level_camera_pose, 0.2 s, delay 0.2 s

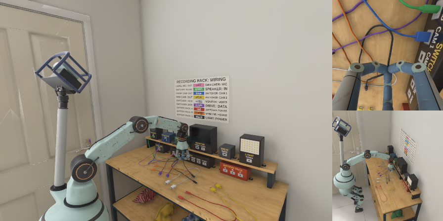R 101 566 1200, 0 100 0, 93 0 35, 0, tips 0 -7 132, 8 5 132, -6 4 132. Base. Camera 628, -1 15 99, 100 5 0
R525642550500600500593500535000t500500500i500500500m500500500 B500500500

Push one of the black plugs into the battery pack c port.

R519626557500600500593500536000t500508494i488493491m510494492
